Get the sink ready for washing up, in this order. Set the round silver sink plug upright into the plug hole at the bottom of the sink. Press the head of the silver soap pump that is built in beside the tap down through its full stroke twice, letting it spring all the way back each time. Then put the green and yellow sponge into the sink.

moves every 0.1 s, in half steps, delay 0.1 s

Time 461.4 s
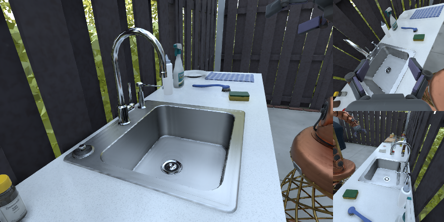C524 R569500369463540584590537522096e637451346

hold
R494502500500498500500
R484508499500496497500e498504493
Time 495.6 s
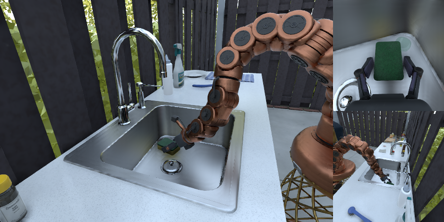C524 R499624432441565549564500577079e555528414

R512430492500500500503
R517410493e541422499
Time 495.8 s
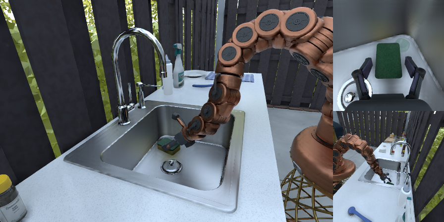C524 R500620431441564549564500577082e557524414

R524400497500500500504
R532394497
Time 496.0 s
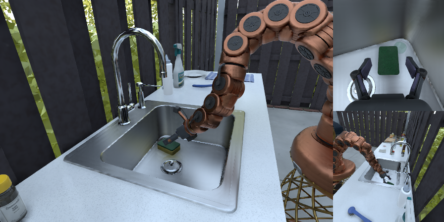C524 R502611430441564549564500577085e561516413

R535394497500500500505
R534398501e563410486
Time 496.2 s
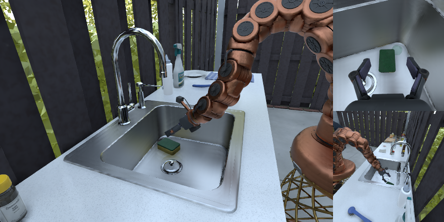C524 R505600429441564549563500577089e567506413

R533406502500500500504
R527424503
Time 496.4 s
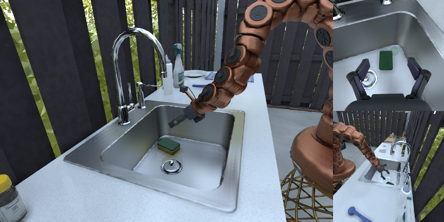C524 R509589429441564549563500577093e574496411

R518446500
R510466501
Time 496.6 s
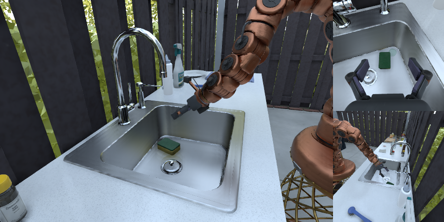C524 R512580429440564548563500577096e580489409

R507480501
R503490500
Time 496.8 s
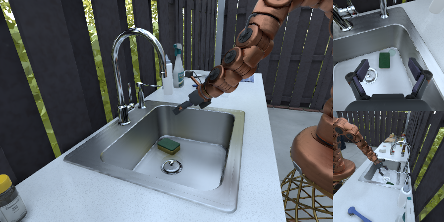C524 R513576429440564548563500577096e582485408

hold
hold
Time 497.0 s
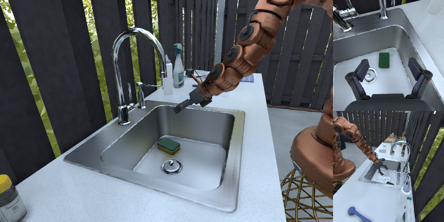C524 R514575429441564548563500577096e583484407

hold
hold
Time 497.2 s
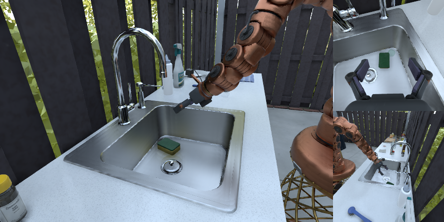C524 R514575429441564548563500577096e583484407

hold
hold
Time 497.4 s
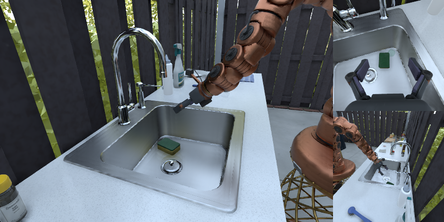C524 R514575429441564548563500577096e583484407

hold
hold
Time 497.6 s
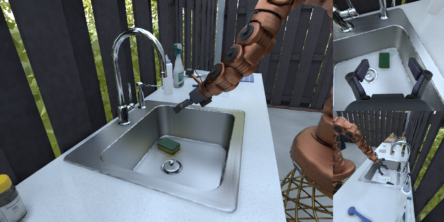C524 R514575429441564548563500577096e583484407

hold
hold
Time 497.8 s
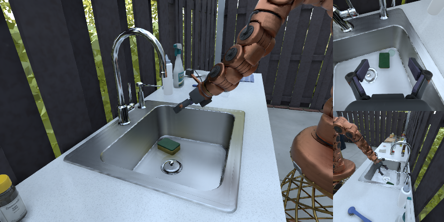C524 R514575429441564548563500577096e583484407

hold
hold
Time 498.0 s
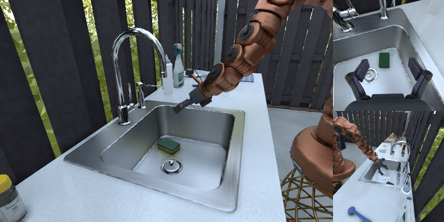C524 R514575429441564548563500577096e583484407

hold
hold
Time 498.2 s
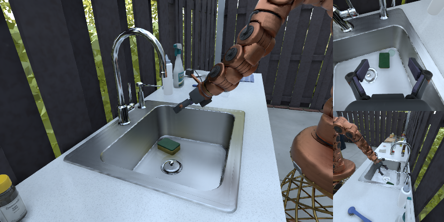C524 R514575429441564548563500577096e583484407

hold
hold
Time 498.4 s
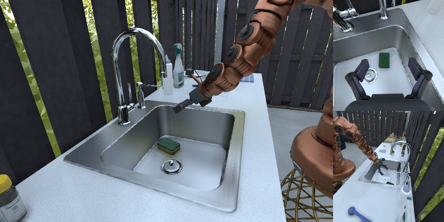C524 R514575429441564548563500577096e583484407

done
